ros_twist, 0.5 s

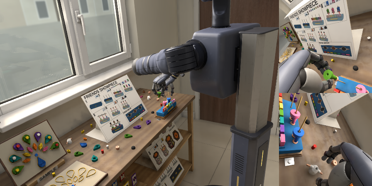R 628 -215 797, 0 0 -100, 38 93 0, 44, tips 15 17 124, 24 76 125, 6 76 125, -10 40 66, -22 39 60. L 501 -26 909, 1 2 -100, -44 -90 -3, 18, tips 15 -31 124, 24 -65 125, 7 -63 125, -10 -43 56, -22 -42 51. Base. Camera -518 847 1443, 76 -54 -36, -60 -79 -10

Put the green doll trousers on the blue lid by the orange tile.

right_twist: {linear: {x: 0.000, y: 0.000, z: 0.000}, angular: {x: 0.00, y: 0.00, z: 0.00}}
right_gripper: {position: 0.044}
right_thumb: {thumb_x: 0.000, thumb_y: 0.000, thumb_z: 0.000}
right_index: {index_x: 0.000, index_y: 0.000, index_z: 0.000}
right_middle: {middle_x: 0.000, middle_y: 0.000, middle_z: 0.000}
right_ring: {ring_x: 0.000, ring_y: 0.000, ring_z: 0.000}
right_little: {little_x: 0.000, little_y: 0.000, little_z: 0.000}
left_twist: {linear: {x: -0.007, y: -0.001, z: -0.049}, angular: {x: -0.01, y: -0.01, z: -0.02}}
left_gripper: {position: 0.003}
left_thumb: {thumb_x: 0.001, thumb_y: 0.000, thumb_z: -0.001}
left_index: {index_x: 0.001, index_y: 0.000, index_z: 0.001}
left_middle: {middle_x: 0.000, middle_y: -0.003, middle_z: 0.000}
left_ring: {ring_x: 0.001, ring_y: 0.002, ring_z: 0.002}
left_little: {little_x: 0.001, little_y: 0.002, little_z: 0.004}
cmd_vel: {linear: {x: 0.000, y: 0.000}, angular: {z: 0.000}}
